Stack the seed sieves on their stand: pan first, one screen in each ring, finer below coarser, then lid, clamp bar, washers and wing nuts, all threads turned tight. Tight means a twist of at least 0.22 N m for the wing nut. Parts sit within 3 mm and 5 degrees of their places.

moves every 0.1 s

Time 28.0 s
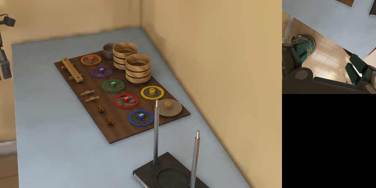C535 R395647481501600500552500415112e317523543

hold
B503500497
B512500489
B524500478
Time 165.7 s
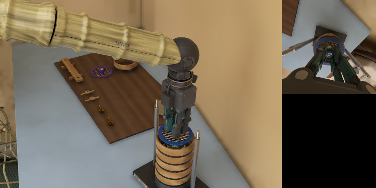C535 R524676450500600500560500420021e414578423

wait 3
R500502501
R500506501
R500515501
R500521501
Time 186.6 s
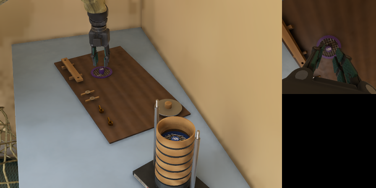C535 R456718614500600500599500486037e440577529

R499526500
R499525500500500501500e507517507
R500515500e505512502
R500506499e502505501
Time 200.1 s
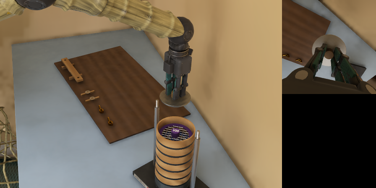C535 R530690514500600500559500419025e437578461

R505466457e484489474
R506465458e485490476
R506465458e485492477
R505466457e485493478
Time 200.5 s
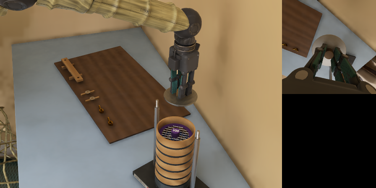C535 R532675495500600501559500419025e430574450

R504469455e485494479
R504473453e486496478
R502480451e487500477
R499488448499499500500e486502475
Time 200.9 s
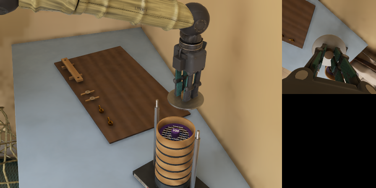C535 R533664474500600500559500419025e423572440

R494495448e484503473
R487501453e482502472
R481505462e480501473
R482505475
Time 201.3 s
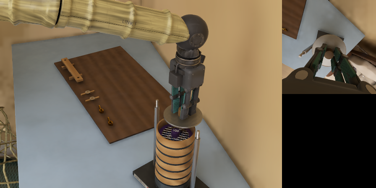C535 R528664454500600500560500420025e415573428

R486504486
R493502495
hold
hold
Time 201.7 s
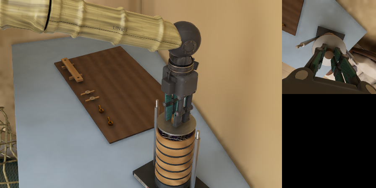C535 R524665450500600500560500420025e412573425

hold
hold
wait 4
R499503500
R499508500
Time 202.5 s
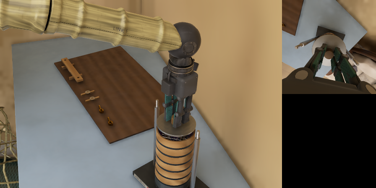C535 R524666450500600500560500420025e412574425

R500512500
R500513501
R499507501
R499501501
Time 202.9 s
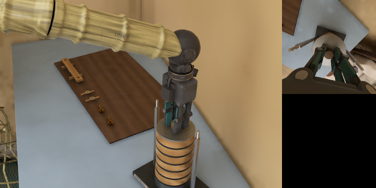C535 R524671450500600500560500420025e413575425

hold
hold
R500500500501500500515
hold
hold
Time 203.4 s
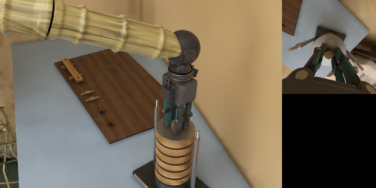C535 R524671450500600500560501420028e413575424

R500500501
R500494501
R500483501
R497472506499499499504e493490500
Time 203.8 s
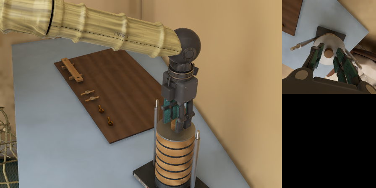C535 R524668450500600501560501420040e412574425

R492465514499496500500
R485468524500492500500
R479476536500489500500
R474486543500487500500
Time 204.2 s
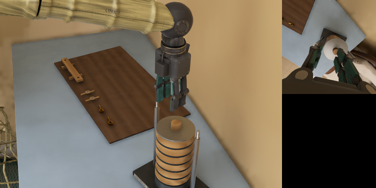C535 R518655460500600500568500427044e407567425

R472494546500487500500e492489502
R471501546500488501500e495492502
R471507546501488501500e498493504
R471511545501488501500e500494506
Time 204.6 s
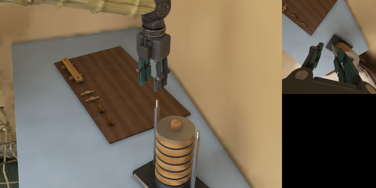C535 R506655480500600500581500441044e404562427

R471516544500488500500e502496507
R471519544500487500500e505498509
R472520543501487501500
R472520542501488501500
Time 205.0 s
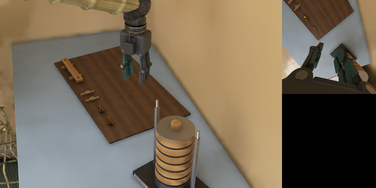C535 R495663499500600499590500457044e406560431

R472520542501488500500
R471520543501488500500e512500515
R472520542500488500500e514501516
R472521542500488501500e515501520
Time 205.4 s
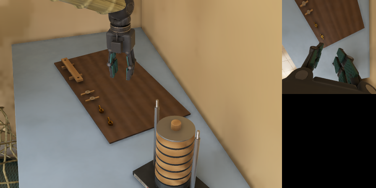C535 R484671516501600500596499472044e411559439

R472521542501488501500e515500523
R472520542501488500500e515500525
R472520542501488500500e516501527
R472520542501488500500e517502529
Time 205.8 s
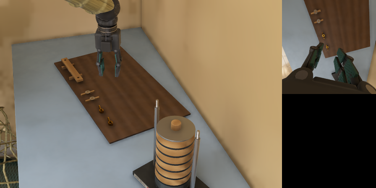C535 R472680534500600500600500490044e418559450

R472521542501489500500e518503532
R472520542501488500500e517503534
R472520542500488500500e517504537
R472520542500488501500
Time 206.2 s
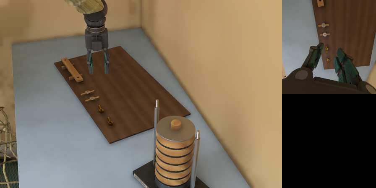C535 R459690555500600500599500511044e426560466

R473520542501488501500
R472520542501488500500e515507542
R472520541501488500500e514509543
R472521541501488500500e512510545
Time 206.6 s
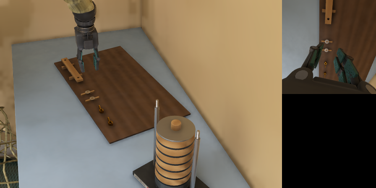C535 R447699574500600500596500529044e433563485

R473521542501488500500e511511546
R472521542500489500500e510513547
R472521541500490500500
R474520539501493500500
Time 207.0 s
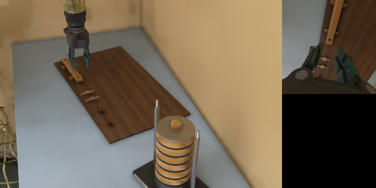C535 R436709592500600499589500545044e438568506

R477519536
R481517528e502512535
R487513519
R494508510
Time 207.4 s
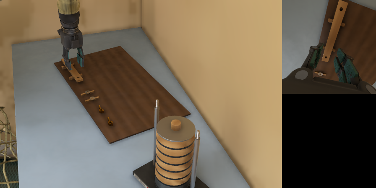C535 R428716605500600500588500547044e439573522

hold
R499500501
hold
hold
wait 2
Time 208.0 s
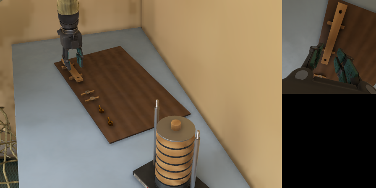C535 R427717606500600500588500547044e439573524

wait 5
R500500499
hold
hold
hold
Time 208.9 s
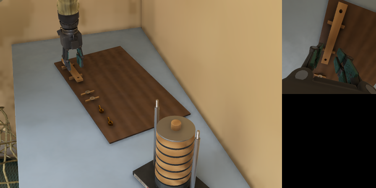C535 R427717606500600500588500547044e439573524

R499514501
R498526503
R498524502
R499514501e503510508
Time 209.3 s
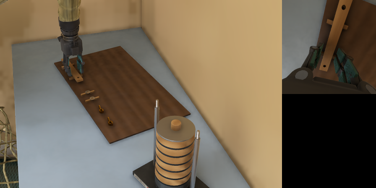C535 R427726607500600500588500547044e440577529

R499506500
hold
R501500500
R500500500499500500460
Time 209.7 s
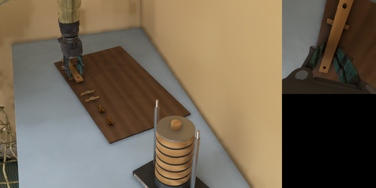C535 R427727607500600500588500547044e441578529

R500499500500500500460
R500500500500499500460
R500500500500499500473
R500500500500500500500
hold
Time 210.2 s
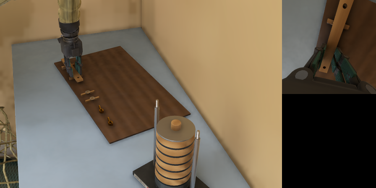C535 R427727607500600500588500547027e441579529

hold
R500492500
R501483499
R504475491
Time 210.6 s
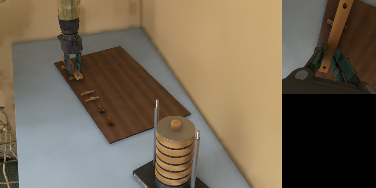C535 R427722606500600500588500547027e440576528

R508472481e498484467
R515474469500499500500e499485455
R521478459e500488448
R523480455500499500500e498489445
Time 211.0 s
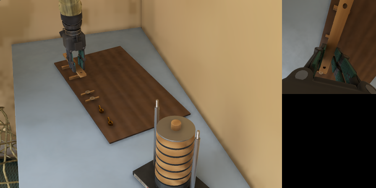C535 R434711591500600500588500548027e438569510

R523482454500499500500e496491445
R522484454499498500500e494493446
R523483454e492494447
R523483454499499500500e490495447
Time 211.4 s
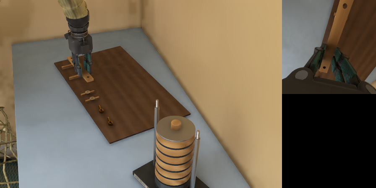C535 R444704571500600500587500550027e435566485

R523483454500499500500e488497447
R523484454500499500500e485497448
R523484455499499500500e484500450
R524484455499499500500
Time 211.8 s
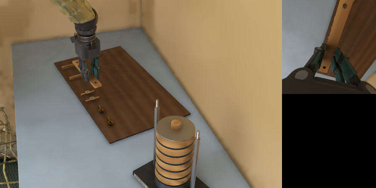C535 R453697550500600500586500551027e429565461

R524483455
R523483454499499500500e480503455
R523483454499498499500e479505456
R524484454e479506459
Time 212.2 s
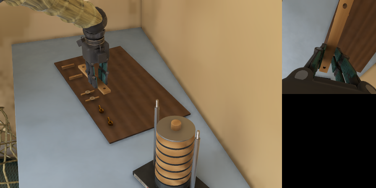C535 R462690532500600500585500553027e419567441

R524483455500499500500
R524483455500499500500
R523483454499499500500e479507468
R524483454499499500500e480508470
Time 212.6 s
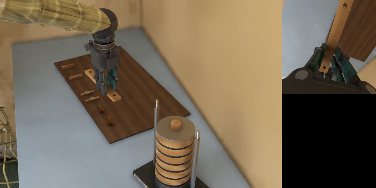C535 R472682509500600501584500555027e409570425

R524483455499498500500e481509473
R524483455e482509476
R524483455499499499500e483508478
R524483455e484508480
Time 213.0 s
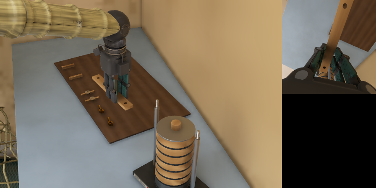C535 R482675488500600500583500556027e401575413

R524483454499499499500
R524483454499499500500
R525482455499499500500
R527482456e494508490
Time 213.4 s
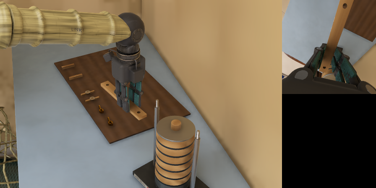C535 R492668468499600500582500558027e395578406

R528483457499499499500
R531484459
R534483462499499500500
R538483465499498500500
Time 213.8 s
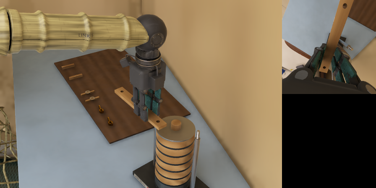C535 R505660449499600501581500559027e395580405

R541484468e518505511
R540488473
R537492478
R529495486
